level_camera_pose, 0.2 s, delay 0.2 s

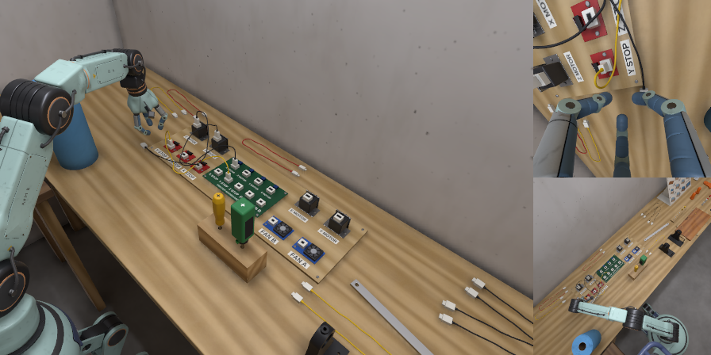R -362 730 1011, 9 99 13, -99 9 -3, 34, tips 0 -25 147, 22 12 147, -22 12 147. Base. Camera 1679, 3 69 73, 100 -4 0
R409683503509599513401509497034t500500500i500500500m500500500 B500500500

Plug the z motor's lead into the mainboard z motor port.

R405684502506599510406509467033
